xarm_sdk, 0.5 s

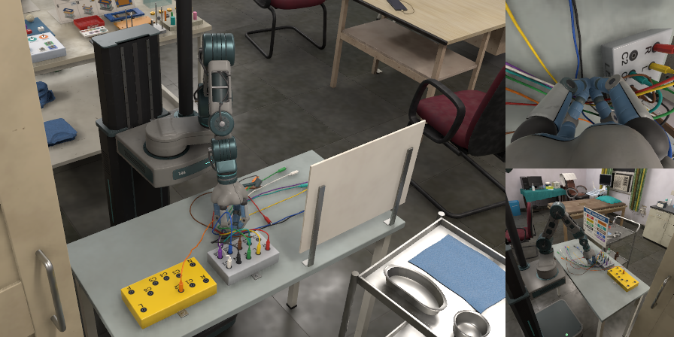R 463 -24 32, 33 -10 -94, 43 -87 24, 0, tips 0 -8 160, 11 0 159, 0 9 159, -11 0 159. Base. Camera 1520 -892 1289, -60 53 -60, 63 77 5
arm.set_servo_cartesian([463.5, -24.4, 31.9, 165.6, -14.4, 29.8])
arm.set_gripper_position(0)
arm.move_thumb(0.0, -7.8, 159.6)
arm.move_index(11.1, 0.0, 159.0)
arm.move_middle(0.0, 9.0, 158.8)
arm.move_ring(-11.1, 0.0, 159.3)
base.move(0.0, 0.0, 0.0)

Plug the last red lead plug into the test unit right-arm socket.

arm.set_servo_cartesian([453.4, 33.9, 96.1, 165.5, -14.3, 29.8])
arm.set_gripper_position(148)
arm.move_thumb(0.0, -24.2, 157.4)
arm.move_index(24.5, 0.0, 157.0)
arm.move_middle(0.0, 23.7, 157.6)
arm.move_ring(-24.4, 0.0, 157.3)
